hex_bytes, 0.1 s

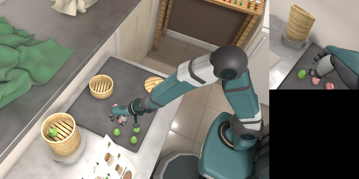R -24 909 456, -12 98 -15, -89 -4 46, 11, tips 15 28 124, 15 65 126, 7 44 74. Base. Camera 1016, 5 81 59, 100 -7 0

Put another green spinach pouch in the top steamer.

7E57F5867800800800E05800800800800800800800800800800800800
